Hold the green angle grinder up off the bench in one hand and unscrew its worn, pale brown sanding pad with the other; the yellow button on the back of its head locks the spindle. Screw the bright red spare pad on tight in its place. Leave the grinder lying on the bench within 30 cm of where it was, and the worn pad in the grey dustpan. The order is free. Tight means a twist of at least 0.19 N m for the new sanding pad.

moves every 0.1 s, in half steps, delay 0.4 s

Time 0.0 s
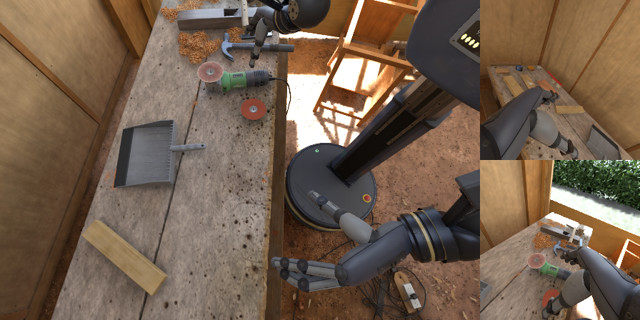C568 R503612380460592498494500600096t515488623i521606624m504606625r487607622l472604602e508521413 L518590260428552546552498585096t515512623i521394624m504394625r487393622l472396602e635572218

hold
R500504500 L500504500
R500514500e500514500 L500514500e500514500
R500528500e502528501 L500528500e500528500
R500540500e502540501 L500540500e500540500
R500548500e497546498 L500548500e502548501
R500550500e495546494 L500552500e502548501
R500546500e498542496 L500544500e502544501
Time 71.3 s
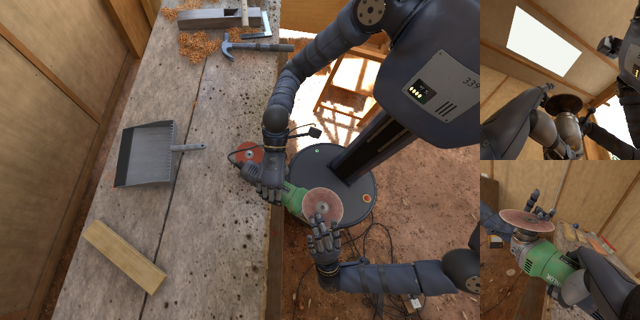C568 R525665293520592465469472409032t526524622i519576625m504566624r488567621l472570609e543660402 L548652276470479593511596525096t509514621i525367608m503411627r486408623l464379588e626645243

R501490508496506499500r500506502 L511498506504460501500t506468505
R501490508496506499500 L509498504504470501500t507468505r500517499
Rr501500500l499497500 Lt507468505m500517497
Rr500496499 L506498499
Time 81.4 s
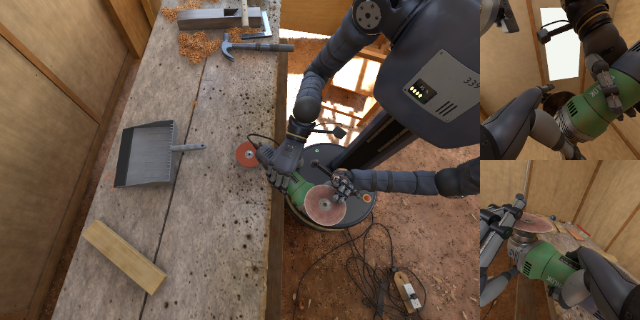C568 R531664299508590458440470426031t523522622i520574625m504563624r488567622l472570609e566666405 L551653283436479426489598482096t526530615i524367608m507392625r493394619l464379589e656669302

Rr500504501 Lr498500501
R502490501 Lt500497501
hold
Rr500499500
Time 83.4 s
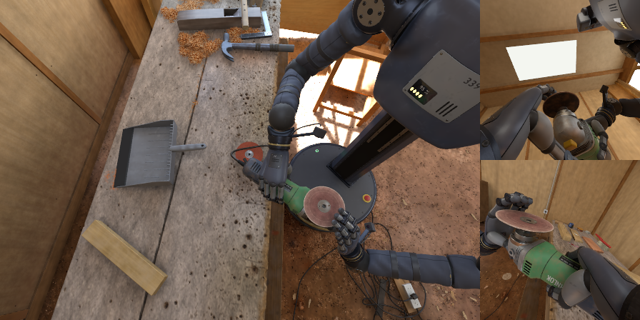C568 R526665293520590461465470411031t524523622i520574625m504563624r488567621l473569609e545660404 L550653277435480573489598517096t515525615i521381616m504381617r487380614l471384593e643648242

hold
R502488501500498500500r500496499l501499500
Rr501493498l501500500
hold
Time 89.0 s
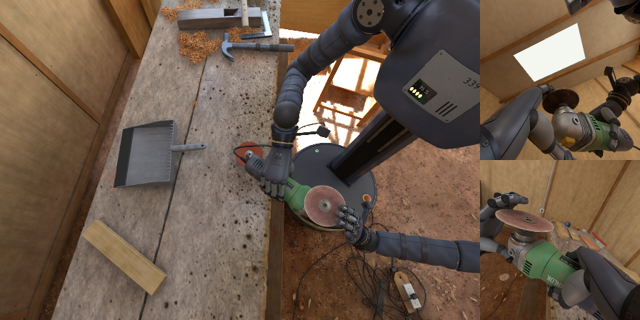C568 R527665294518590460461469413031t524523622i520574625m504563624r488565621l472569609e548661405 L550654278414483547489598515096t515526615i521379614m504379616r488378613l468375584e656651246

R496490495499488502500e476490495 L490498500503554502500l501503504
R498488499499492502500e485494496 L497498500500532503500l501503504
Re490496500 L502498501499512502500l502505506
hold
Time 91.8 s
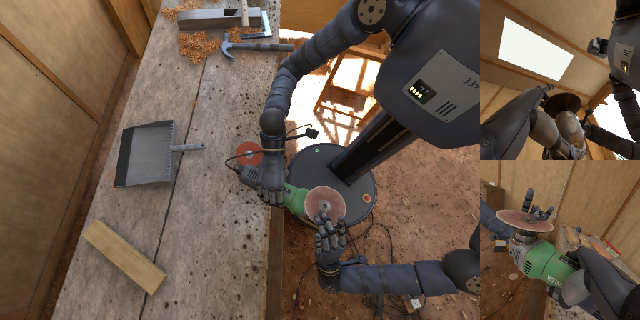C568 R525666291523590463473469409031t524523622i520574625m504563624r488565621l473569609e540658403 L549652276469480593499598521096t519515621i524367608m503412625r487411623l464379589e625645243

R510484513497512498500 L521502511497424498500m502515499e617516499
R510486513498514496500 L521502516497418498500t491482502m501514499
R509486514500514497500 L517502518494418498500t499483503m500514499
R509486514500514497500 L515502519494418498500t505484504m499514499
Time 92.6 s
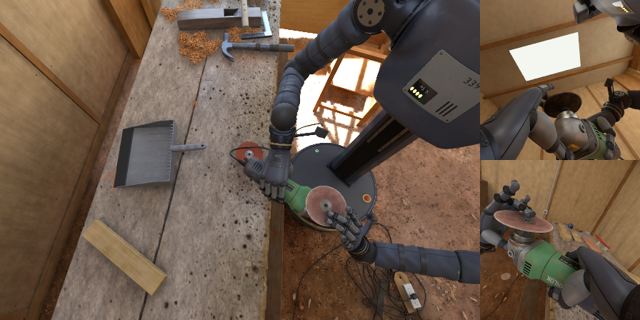C568 R528665294517590460460469413031t523523622i520574625m504563624r488565621l473570609e548661406 L551652278408483536486598510096t509514621i524367608m505413625r487413623l464379589e660653248

R509486512497518498500 L501502526500418497500t506484504r501512499
R510486510495518496500 L497502523501422498500t501483503m502517496
R511486509497516498500 L496502522500426500500t497483503m503517496r501512499
R510486507497512498500 L495504519501438498500t494483503m504517497
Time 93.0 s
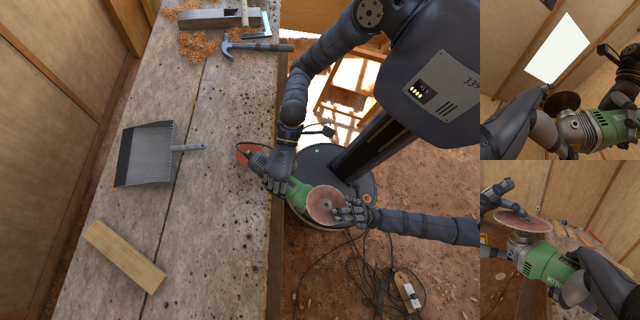C568 R529665297512591460452470417031t523522622i520573625m504563624r488565621l473570609e553663407 L552652280404484477484599497096t516516621i524367608m502414626r486415623l464379589e668663271

R509488504495510496500 L495504514501454498500t490483502m504517496r501513498
L497504510501474498500t487483502m504517497
R506486499497504498500
Lm502517497r502514499
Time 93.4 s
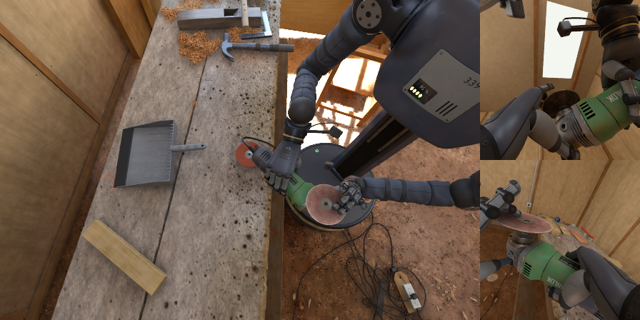C568 R530665299508591459444470423031t522522622i520573625m504563624r488565621l473570609e560664407 L552652281428483432488599488096t518515621i524367608m503414625r486414623l464379589e661669299

L502504504t491482502m500517497
Lt493487502m500513498r501511499
Lt498496501m500505500r500504500
L502504504500504497500t500501499i500499499m501500500r500499500l500499499
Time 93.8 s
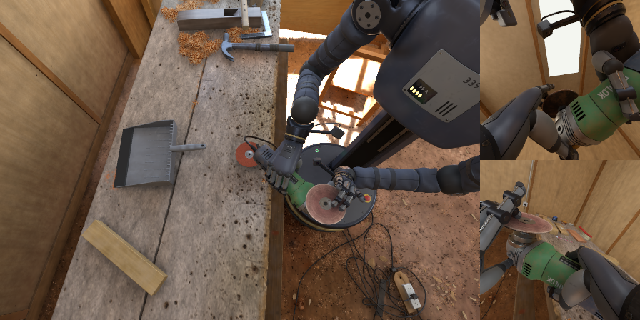C568 R531665299507590458442469424031t522522622i520573625m504563624r488565621l472570609e562665407 L552652282437484424489599487096t514515621i524367608m506413625r486414622l464379589e658669304

R501486498497498498500 L507504500501524498500t500502499i500498498m501498500r500498500l499498498
R498486496497494498500 L511502496504548501500t500503498i500497497m501498500r500498500l499498497e545496421
R494488491500488497500 L513502487506572502500t500504498i500496496m501499500r500498500e555486376
R491488488500484497500 L511502479506588502500t501510494i498498496m499481498r501481498l503498498e546470344
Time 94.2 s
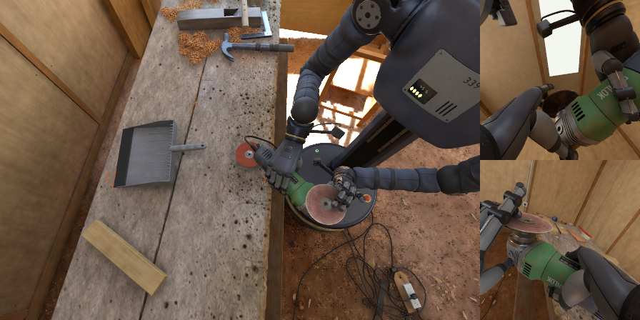C568 R531665299507590458442469424031t522523622i520574625m504563624r488565621l472570609e562665407 L551652282436484425490599487096t514516621i524367608m505411626r485411623l464379588e658669304

R490490490498484499500 L508504476507594500500t503511494i498505502m498472492r501471491l504497496e524454334
R489490491497484498500 L503502477507594500500t498505496i498510506m497469487r503473490l504497496e495444342
R490492493498482499500 L499500479506594502500t500499500i498512509m499486492r502487492l503498497
R490490493498482499500 L494502478506596502500i499511508m500497497r501497497
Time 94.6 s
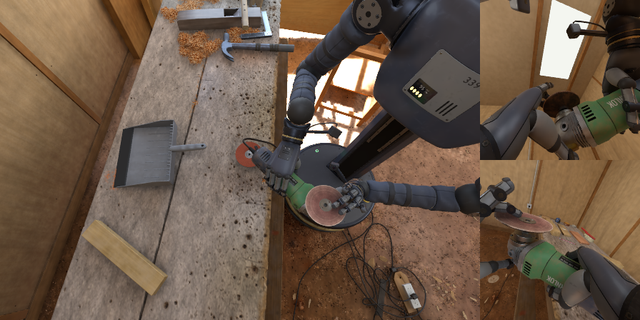C568 R530665298511590458447470421031t523523622i520574625m504563624r488565621l473569609e558664407 L552652281412485455485599496096t514520619i524363605m506407626r485407622l464379588e666668289

R490490490498484499500 L490502480506596502500i499508506m500503502r500501500
R490490490498484499500 L486500482506594502500l500498498
R492492491500484500500 L483500487503592502500l501500500
R490492493500484500500 L482500491502586501500m500501500l501502502
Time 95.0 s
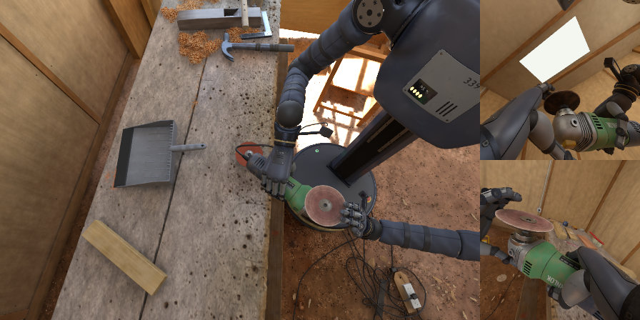C568 R527665295517590459458469415031t524523622i520574624m504563624r488565621l472569609e548661406 L552653278406484531487598513096t515526615i521376613m504378616r488379613l469377586e662654250

R493490492498486499500 L484500495502570501500l501504505
R495488496498490499500 L488500499502552501500l501505505
R500488500 L496498502502530501500l501505505
Ll501503503
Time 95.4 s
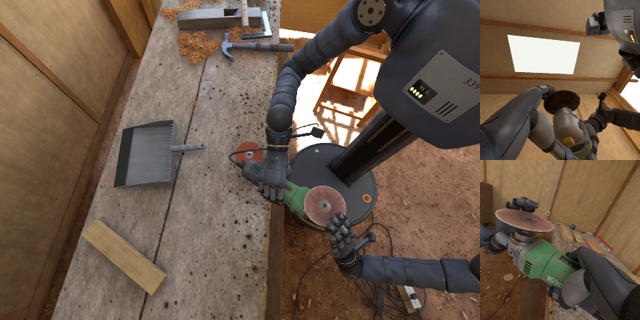C568 R526665292521590461467469411030t524523622i520574624m504563624r488565621l472569609e542659405 L549654277447481583497598521096t515525616i521380616m504380617r488379613l470377586e637647242

R503488502500498500500
hold
L501498498
L499494494497502500500
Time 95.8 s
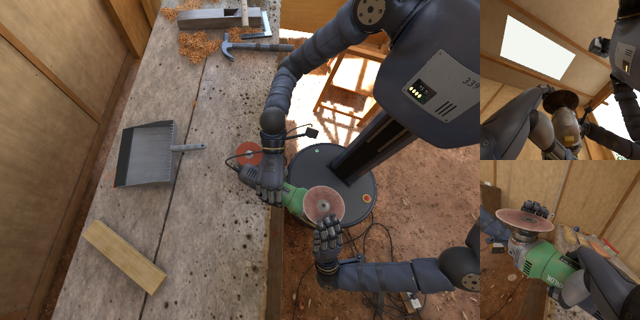C568 R525665291523589461471469410030t524523622i520574624m504563624r488565621l472569609e540658404 L548654277470479593502597522096t515525616i521380616m504380617r488379613l471383592e624646245

L499490489496504502500
hold
hold
L502498501
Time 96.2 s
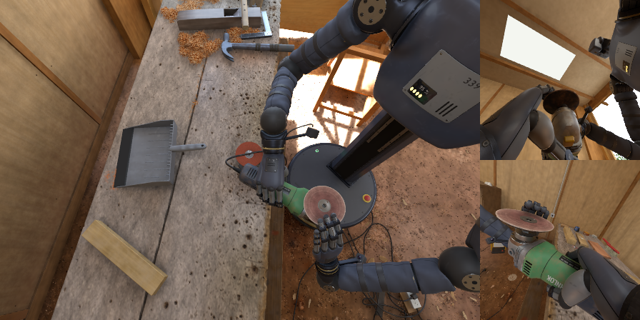C568 R525665291523589462471469410030t524523622i520574624m504563624r488565621l472569609e540658404 L548653276470480593502598522096t515525616i521380616m504380617r488379613l472383593e624645244

hold
Lt502503500i502500502m500506506r499506505l492497496
Lt505497503i503491495m500513505r499517506l492496496
Lt503487507i503489493m500516504r499517506
Lt499482507i502489492m500517503r500517505
Lt496479506m500515502r500517503
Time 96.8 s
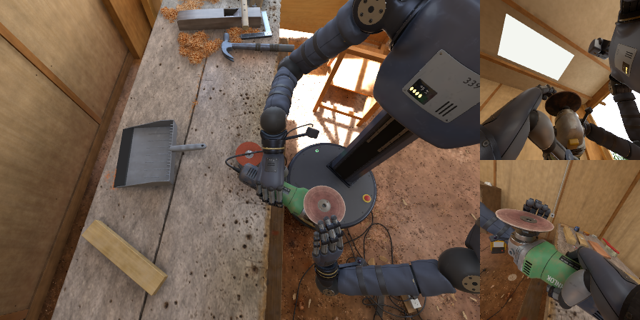C568 R525665291523589462471469410030t524523622i520574624m504563624r488565621l472569609e540658404 L548653275471481594501598521096t516526616i521380616m504381618r488380614l470383592e623644244

Lt497484503m500513502r501517502
Lt495490501m500514501r501517501
L502500501498500499500t496498500m500514501r501517500
Lt498498500m499515500r501517500
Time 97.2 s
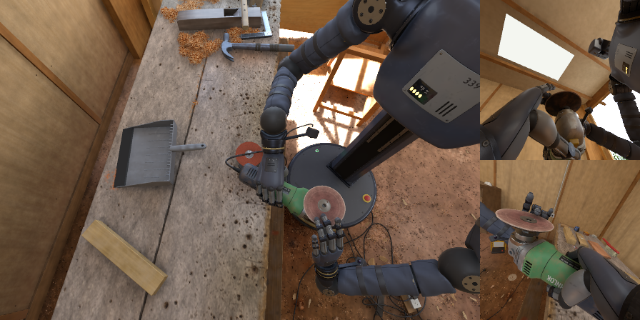C568 R525665291523589461471469410030t524523622i520574624m504563624r488565621l472569609e540658404 L548653275471481594501598521096t517512622i525368608m504401624r487401622l464379588e623644244

Lm499516499r501517500
Lm500516498r501517499
Lt497492502m500516497r502517499
L503502502t495491502m501516497r502517498
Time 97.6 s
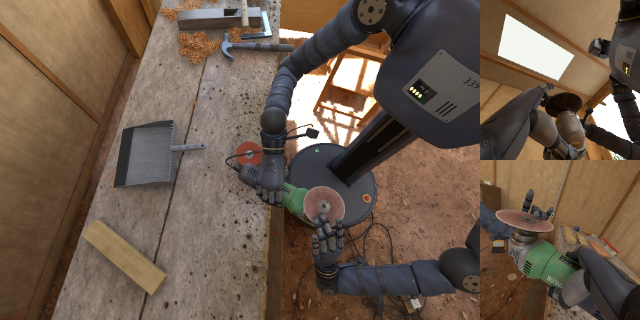C568 R525666291523590462471469410031t524523622i520574624m504563624r488565621l472569609e540658404 L548652275471481594501598521096t515514621i525367608m504409625r487408622l464379588e623644244

Lt493491502r502517498
L503504502498498499500t492490502m501514498r502517498
R502484504497502498500 L509504504498480499500t490489502m501514499
R504484508497506498500 L515504507498460499500t489489501e574506479
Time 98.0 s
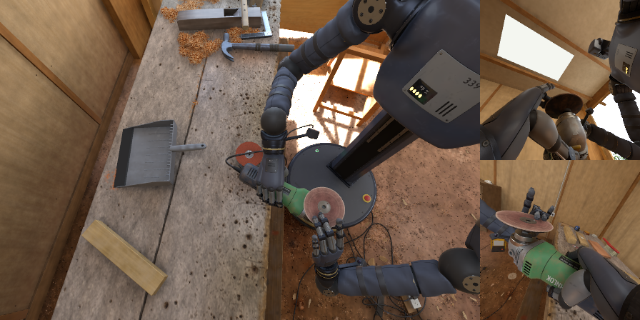C568 R525666291523590463471469409031t524523622i520574625m504563624r488565621l473569609e540658404 L548652275471481594501598521096t515517620i525367608m504414624r487413622l464379588e623644244

R509484512498510496500 L521504509498440499500t488488501m500513500
R510484513498512496500 L523504513497424498500t489488501r501517498
R512486514498514496500 L523502515497418498500m499514499
R511486516498514496500 L521502519496418499500t493489501m499515498
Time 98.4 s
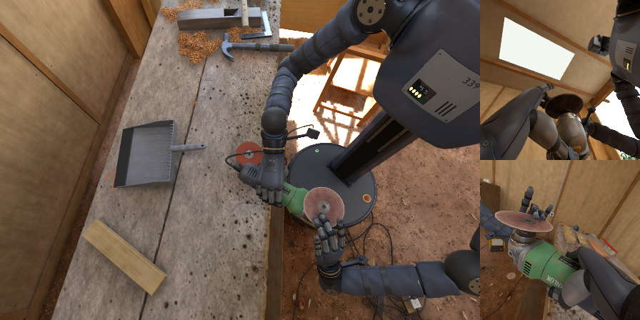C568 R525666292521590462470469410031t524523622i520574625m504563624r488565621l473569609e540658404 L548652275462481590499598520096t513518620i525367608m504415625r488413622l464379588e626645243

R509484514498514496500 L519504522496418499500t501492502m499515497r501516498
R510482513497514498500 L515504524497418498500t509494502m499513496e574540571
R510482513497516498500 L511504526498418499500t516496503m500511496r500511498
R509482512495516496500 L508504529498418499500t516496503m500508497r500508498
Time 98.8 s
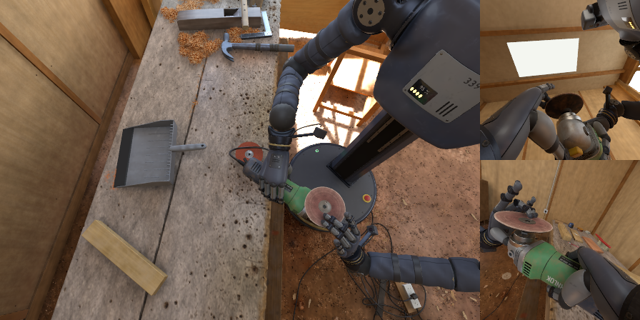C568 R527666294517590461460470413031t523523622i520574625m504563624r488565621l473570609e546660406 L551652276416482551488598514096t501513620i525367608m504417626r488417622l464379588e655650244

R509484512494516495500 L505506529500418497500t516496502m501506498r500504497
R510484510494518495500 L503506530501420498500t515495502m501503500r500500498
R511484509495518496500 L499504527501422498500m501502501r501498498
R511484506495518496500 L497504528503428500500t513496502m501502503r501497500e462528632
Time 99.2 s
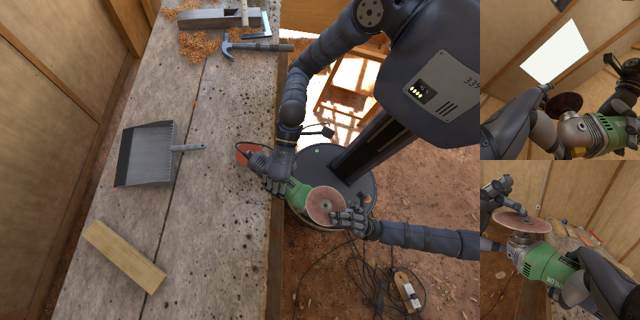C568 R529665297513591461452471417031t522521622i520572625m504562623r488565621l473570609e552662407 L552652278402483494483598501096t506513620i525367608m503420624r487420622l464379588e667660262

R511486506495514496500 L495504524503440500500r501499501
R510488503495512496500 L494504521503456500500t512498501m500506502r501501502
L496502515503476500500t512498501m500509499r500505503
Lm499510497r500508503
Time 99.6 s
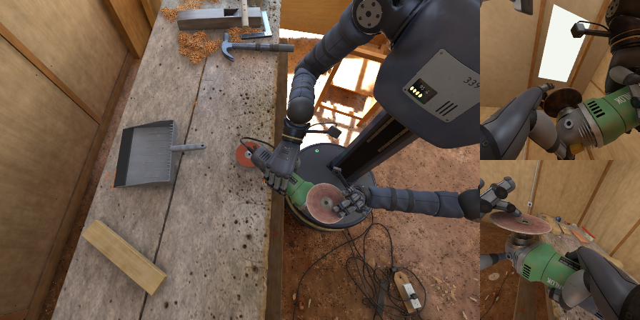C568 R530665299509591459444471422031t521521622i520572624m504562623r488565621l472571609e559664407 L552652280421482442485598489096t510511621i525367608m504415626r488415620l464379588e664668291

Lm499508497r499510501
R508488496496502495500 L500502510m498507497r499511499
Lm499507497r499507498
Lt506498501m500505498r500503499
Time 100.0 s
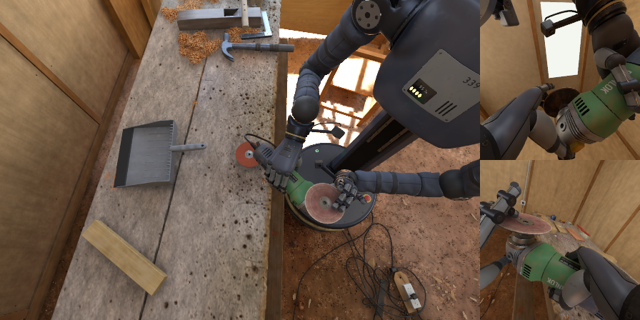C568 R530665300507591459441470425031t521521622i520572625m504562623r488565621l472571609e562665407 L552652281435482426489598485096t511510622i525367608m504415627r488415623l464379588e659669301

Lt503499500m501502500r500501500
L503502510505504504500t500501499i500499499m501499501r501499501l500499499
R505488494496498495500 L505502504506524505500t501503499i500498498m501498501r501498501l499498498
R500488493496492495500 L508502499508548503500t503505498i500497496m500498500r501498501l499497496
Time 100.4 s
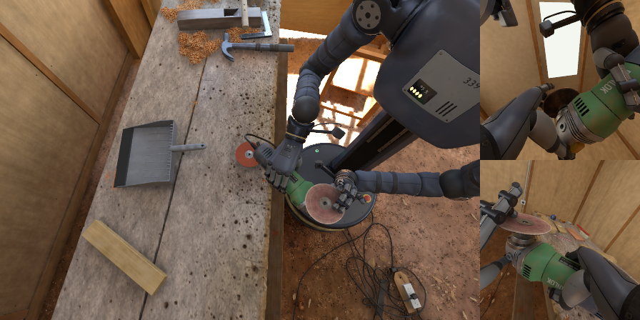C568 R530665300507591459441470425031t521521622i520572625m504562623r488565621l472571609e562665407 L552652281435482427490598485096t510511622i525367608m503415626r486416623l464379588e659669301

R497488490495486496500 L510502490508572503500t503506498i500496496m500497500r500497500l499498497
R494488488497484498500 L509504484508588503500t508514494i498497495m500480498r500483498l503498497
R491488488497482498500 L506504479509594502500t512522488i497503501m501468491r500467489l504498497e516454338
R490490490498482499500 L501502476507594500500i497509506m501466486r501469488l504497496
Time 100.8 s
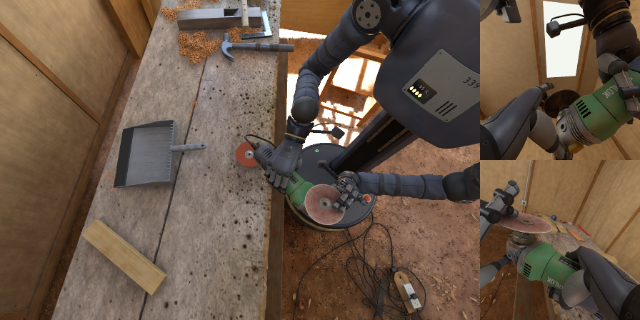C568 R530665299508591459442470424031t522522622i520572625m504562623r488565621l472570609e561665407 L552652281427483434487598488096t506511621i525366607m503412627r487412624l463378587e661669298

R488492493500482500500 L497502475504594501500t503506497i498511509m501484491r501483491l503497496
R489492491498480499500 L494500478506594502500t497498501i499511508m500498497r500496497
R489492491498480499500 L490500480506594502500t500493505i500510507m500505502r500502500
R489492491500480500500 L485502483503594502500t498494502l500499499
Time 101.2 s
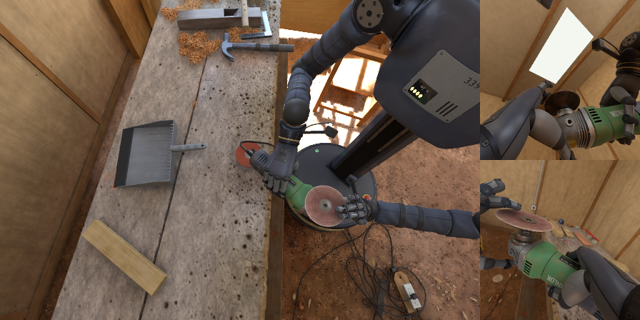C568 R528665296514590459452470418030t524523622i520574625m504563623r488565621l472569609e551662407 L552653279401484499484598505096t518530613i522367605m504381619r487382616l468378587e667660262

R490492490500482500500 L481500485502590501500t499497501l501501501
R492492491500484500500 L480500490500584500500i500501501l501503503
R494490495500486500500 L484500495500570500500l502505505
R495488496499488502500 L487498500502552501500l501505505
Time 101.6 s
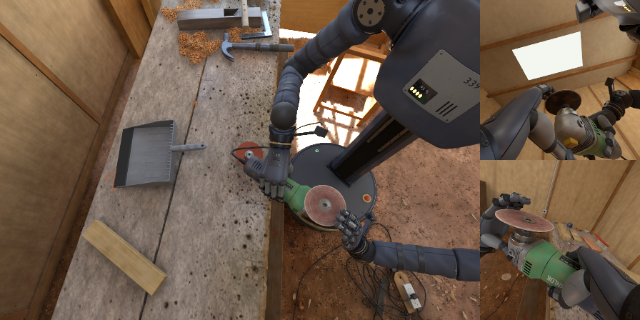C568 R526665294520590461464470412030t524523622i520574625m504563623r488565621l472569609e543659406 L550654277424481562490598518096t516527615i521380615m504380617r488379613l470376585e649650243

L496498502500528500500
R499488502500496500500 Ll501503503
L504500501500500500500
hold
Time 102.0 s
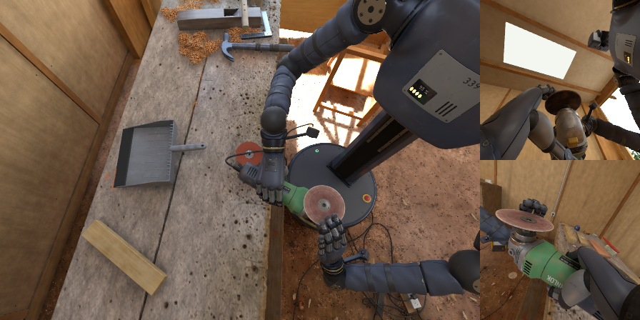C568 R525665292523590463473470409030t524523622i520574625m504563623r488565621l472569609e538657404 L548654276466480592500598522096t515526615i521381616m504380617r488379613l471381590e625646244

R500490503
Lt502503500i502500501m500506506r499506505l493497498
L502498501t505497504i503491495m500513505r499516506l491495496
Lt506487508i503491495m499517504r499517506l493496496
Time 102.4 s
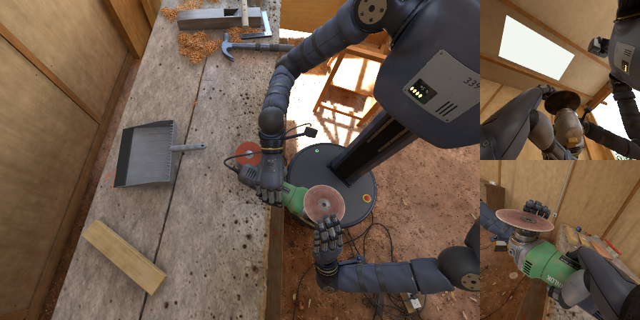C568 R525665291523590463474470408030t524523622i520574625m504563623r488565621l472569609e538656404 L548654276469480593501598521096t515526615i521381616m504380617r488379613l472384593e623645245

Lt499482507i501490494m499518503r500517505
Rt498549475 Lt497476506i501494496m500515502r500517503l499498497
Lt497480503i500496497m500513502r501517502
Rt499549475l500499500 Lt497485502m501515501r501517501
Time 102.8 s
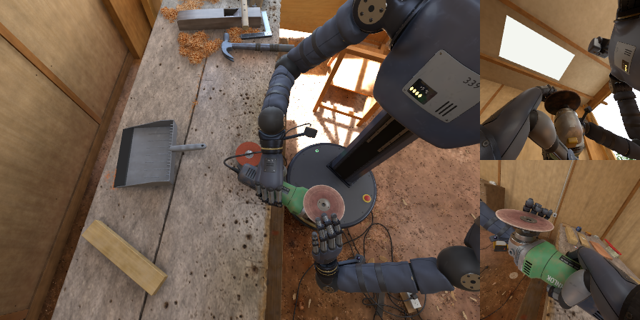C568 R525665292523590463474470408030t524523622i520574625m504563623r488565621l472569609e538656404 L548654276469480593501598521096t519523619i524374613m504392622r487393619l464380590e623645245

Lt495492501m501516500r501517501l499497497
Lt496493501m501517499r501517500
Lm501517498r501517500
Lt496490502m501517498r501517500l500500499
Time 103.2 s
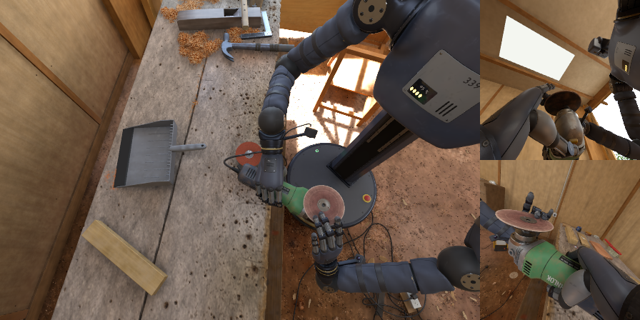C568 R525666292523590464474470408030t524523622i520574625m504563623r488565621l472569609e538656404 L548654276469480593500598522096t517509623i525367608m504404624r487403621l464380590e623645245

Lt495488502m500516498r501517499
Lt493487502r501517499
R502484501 L503504502498498499500t492485502r501517499l499498497
R504484505498502496500 L508504503498480499500t492484503m500513499e535502487
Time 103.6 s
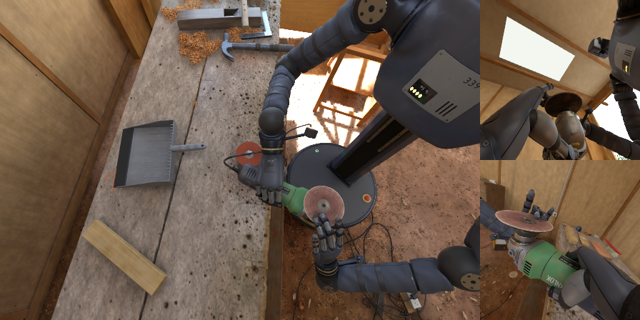C568 R525666292523591464474470408030t524523622i520574625m504563623r488565621l472570609e538656404 L548653276469479593500598522096t516514621i525367608m504410624r487409622l463378587e623645245

R504484508498506496500 L512504507500460497500t491484502r501516499e572508482
R510484510497508498500 L520504510501440498500t490484502e603518488
R510484513497512498500e515504514 L523504513501424498500r501515499e619524503
R510484513497514498500e520506513 L522502517501418498500t494485502m501513498
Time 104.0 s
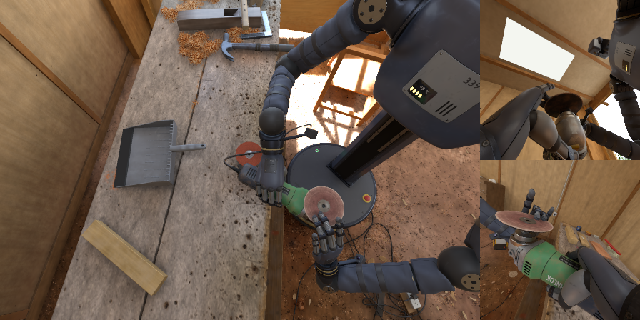C568 R524666292522591464473470408030t524523622i519574625m504563623r488565621l472570609e538657404 L548653276464479591499598522096t514515621i524367608m504412624r487410622l464380590e626645244

R509484514497514498500e524508511 L518502519501418498500t497485503
R509486514498514496500e524510511 L516502522500418497500t501486503
R510488513496514495500e526510509 L513504523500418497500t503486503
R510486513495516496500e528510509 L509504524501418498500t505485504m500512499
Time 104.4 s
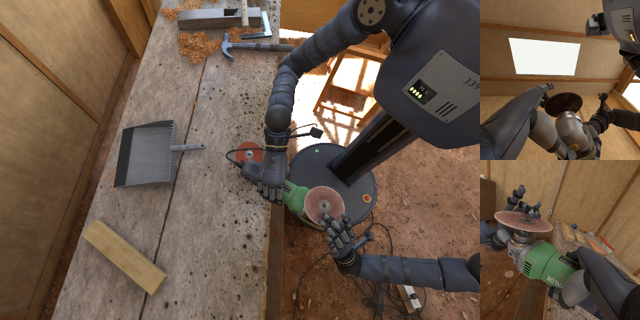C568 R526666294518591462465470411030t523523622i520573625m504563623r488565621l472570609e542658406 L550653277424479561488597520096t510514621i524367608m504411624r486410622l464380589e649650244

R509486512497516498500l501496500e532512507 L508502526503418500500t505485504r501514499
R510486510497516498500e533512503 L504502528504418498500
R511486511495516496500e536512502 L499502527504418498500t504485504
R511484511495516496500e537514501 L495502526502420497500
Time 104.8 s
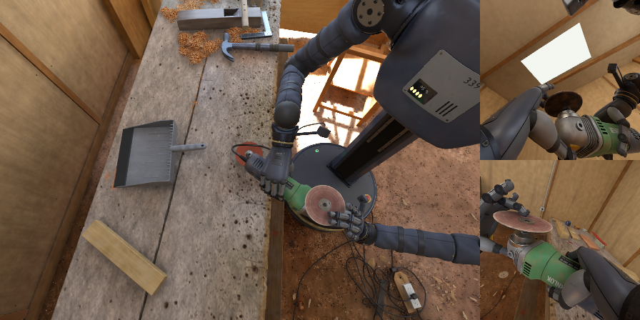C568 R528666296514591461456470415031t523523622i520573625m504563623r488565621l472570609e548660408 L551653279402479507480598510096t512515621i524367608m504412624r486411622l464380589e663659259

R511484509497516498500e534512498 L492502524502426497500
R512486507495512496500e530510497 L493504520503440500500t500484503
R512486504495510496500e523508500 L493504515503454500500t498483503
Re512504497 L497504510503474500500t497484503
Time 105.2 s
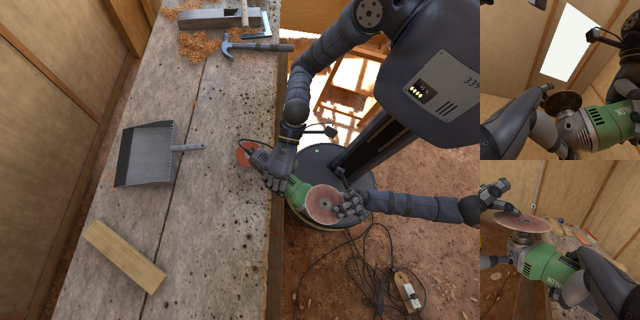C568 R529666299510591459448470420031t522522622i520573625m504563623r488565621l472570609e555663409 L552653281416480450479598498096t514516621i524367608m503412624r486411622l464380589e663668287

Lt495484503
Lt495484503
Lt494484503
L501502506t495488502m500510499r501511500l499498498
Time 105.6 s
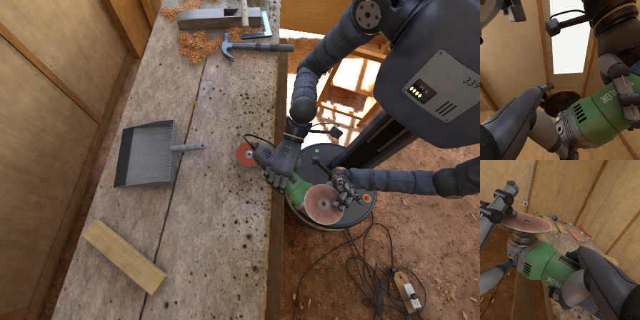C568 R530666300506591459443469424031t522522622i520573625m504563623r488565621l472570609e560664409 L551653282437481424481598491096t514515621i524367608m503411624r486411622l464380589e654669304

Lt499496501m500503500r500504500l500499499
R506484499 L502502504501504498500t501501499i500499499m500499500r500499500
R502484497496496495500 L506502499500524500500t502503499i500498498m501498500r501499500l500499499
R499486494498492496500 L510502493499548502500t502503498i500497496m501499500r501499500l499498497
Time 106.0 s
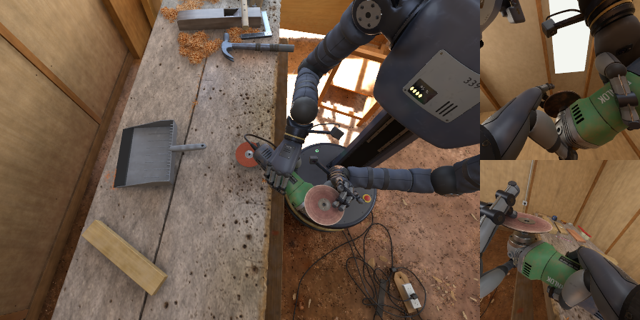C568 R530666300506591459443469424031t522522622i520573625m504563623r488565621l472570609e560664409 L551653282438481424480598491096t513515621i524367608m503411624r485411622l464379589e654669304

R496488492497486498500 L512502484499572502500t501504498i500496496m500499500r500499500l499497496
R493488490495484496500l501499500 L511502479500588503500t502510494i498497496m500482498r501485498l502497496
R491488488498482496500 L508502476500594503500i497504502m501472492r501472490l504497496
R490488490498482496500 L504500475499596502500t499504498i497510507m502471489r502472488l504497497
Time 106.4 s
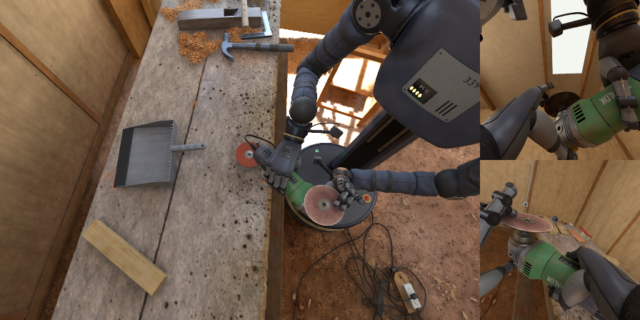C568 R530665299508591459444470423030t523523622i520573625m504563623r488565621l472569609e558663408 L551653282425480436479598494096t514518620i525365606m503406625r486405622l463378587e659669296

R489490491498482499500 L498500473499594502500t500499500i498512509m501487493r502486492l503498497
R489492491498482499500l500497500 L494500475499594502500t500499500i499511508m500499498r501499499l502500499
R489492491500482500500 L491498478499594502500i500509506m500504502r500504502l502502503e420446404
R492490491500482500500e459482494 L487498480497594500500l502503504
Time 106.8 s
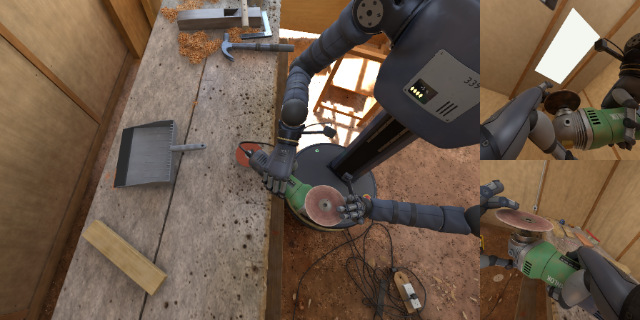C568 R528665296515590459454470417030t523523622i520573624m504563623r488565621l472570609e550661408 L552654280402479497479597509096t515527615i522368606m504380618r487380614l467377586e664662265

R492490491498484499500l501500500e462484494 L482498484497592500500l502504505
R492492491498484499500e468486493 L480498490498586499500m500501500l502506506
R493490492500486500500e473486492 L484496495498570499500l501505505
R496488495500490500500l502497500e480490493 L490496497498552499500
